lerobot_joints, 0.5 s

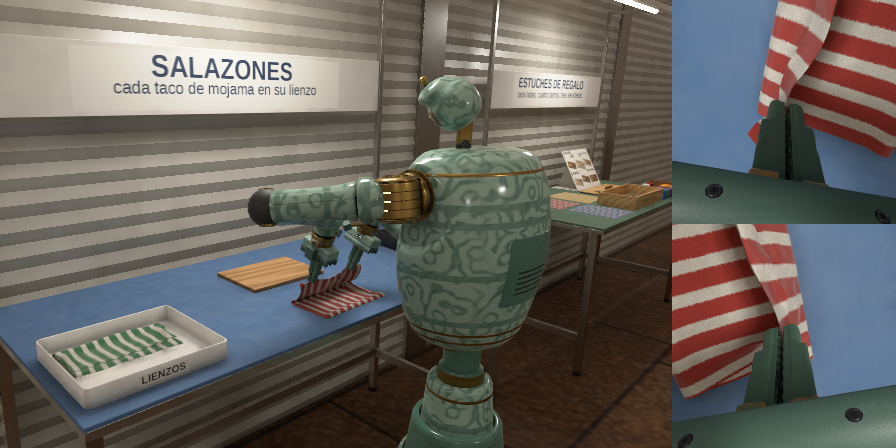R joints 26 -7 -26 106 135 139 64, 454 -28 88, 27 22 -94, 96 4 29, 2. L joints 86 37 -103 115 86 -90 24, 445 142 86, 28 2 -96, -96 -6 -28, 2. Torso joints 403. Base. Camera -756 1182 643, 71 -67 -24, -68 -73 2
{"right_j1.pos": 25.9, "right_j2.pos": -6.6, "right_j3.pos": -26.4, "right_j4.pos": 106.5, "right_j5.pos": 135.1, "right_j6.pos": 138.7, "right_j7.pos": 64.4, "right_grip.pos": 2, "left_j1.pos": 86.2, "left_j2.pos": 37.1, "left_j3.pos": -103.1, "left_j4.pos": 114.8, "left_j5.pos": 85.9, "left_j6.pos": -90.1, "left_j7.pos": 24.2, "left_grip.pos": 2, "t1.pos": 403.0, "forward.pos": 0.0, "left.pos": 0.0, "turn_left.pos": 0.0}

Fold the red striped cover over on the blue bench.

{"right_j1.pos": 15.3, "right_j2.pos": -6.7, "right_j3.pos": -27.4, "right_j4.pos": 112.8, "right_j5.pos": 134.2, "right_j6.pos": 131.7, "right_j7.pos": 66.4, "right_grip.pos": 0, "left_j1.pos": 82.4, "left_j2.pos": 37.5, "left_j3.pos": -107.4, "left_j4.pos": 121.0, "left_j5.pos": 76.6, "left_j6.pos": -90.4, "left_j7.pos": 32.9, "left_grip.pos": 0, "t1.pos": 403.8, "forward.pos": 0.1, "left.pos": -0.1, "turn_left.pos": 0.0}
